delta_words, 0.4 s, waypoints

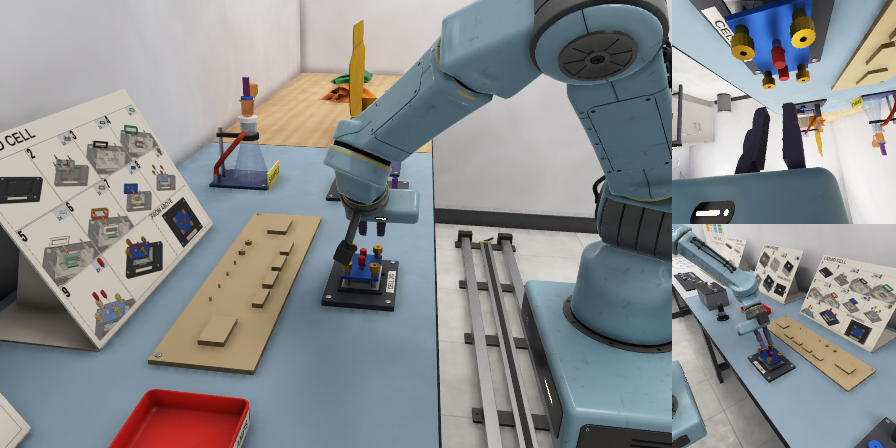R 51 360 811, 9 80 60, -99 1 14, 16. Base. Camera 459, 0 40 92, 100 -1 0

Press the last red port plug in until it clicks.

R left 3 up 60 near 21 B500500500
